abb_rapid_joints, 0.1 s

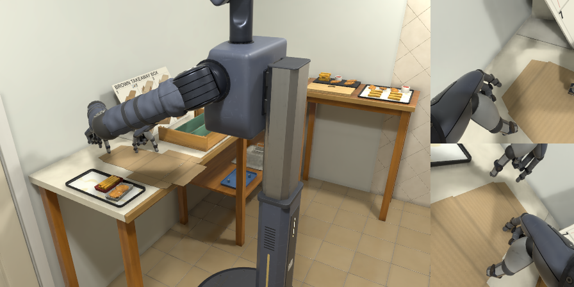R joints 55 28 -80 89 38 -62 48, 548 -65 882, -13 -5 -99, 93 34 -14, 56, tips 15 -2 124, 15 94 126, 6 43 74, -10 40 66, -22 39 59. L joints 63 15 -74 55 58 -52 22, 675 57 914, -14 -3 -99, -93 35 12, 57, tips 15 2 124, 15 -96 126, 6 -43 74, -10 -40 66, -21 -39 60. Torso joints 808. Base. Camera -469 1005 1591, 47 -77 -43, -86 -51 -2
T_ROB_R: MoveAbsJ [55.1,27.9,-80.2,89.3,38.2,-61.7,47.5], vmax, fine, tool0;
T_ROB_R: g_MoveTo 56.0;
T_ROB_R: Set_thumb [15.1,-2.4,124.5];
T_ROB_R: Set_index [14.9,93.8,125.6];
T_ROB_R: Set_middle [6.1,43.3,73.8];
T_ROB_R: Set_ring [-9.9,39.8,66.3];
T_ROB_R: Set_little [-21.7,39.0,59.1];
T_ROB_L: MoveAbsJ [63.2,14.8,-73.9,55.0,57.6,-52.3,21.8], vmax, fine, tool0;
T_ROB_L: g_MoveTo 56.8;
T_ROB_L: Set_thumb [15.0,2.1,124.0];
T_ROB_L: Set_index [15.0,-95.9,125.6];
T_ROB_L: Set_middle [6.3,-43.5,74.2];
T_ROB_L: Set_ring [-9.7,-39.7,66.3];
T_ROB_L: Set_little [-21.2,-38.7,59.7];
Set_torso [808.5];
Set_base [0.0,0.0,0.0];

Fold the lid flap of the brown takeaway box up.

T_ROB_R: MoveAbsJ [55.2,27.0,-80.7,87.1,40.1,-61.9,46.0], vmax, fine, tool0;
T_ROB_R: g_MoveTo 59.8;
T_ROB_R: Set_thumb [14.8,-2.0,124.1];
T_ROB_R: Set_index [18.7,102.3,124.1];
T_ROB_R: Set_middle [6.1,42.8,74.1];
T_ROB_R: Set_ring [-9.9,39.8,66.5];
T_ROB_R: Set_little [-21.5,39.0,59.1];
T_ROB_L: MoveAbsJ [63.3,13.7,-73.6,52.6,58.3,-51.7,20.3], vmax, fine, tool0;
T_ROB_L: g_MoveTo 46.9;
T_ROB_L: Set_thumb [15.5,-5.9,121.5];
T_ROB_L: Set_index [15.0,-87.9,121.6];
T_ROB_L: Set_middle [6.3,-43.7,74.3];
T_ROB_L: Set_ring [-9.8,-39.8,65.5];
T_ROB_L: Set_little [-20.9,-38.7,59.7];
Set_base [0.1,0.0,0.0];
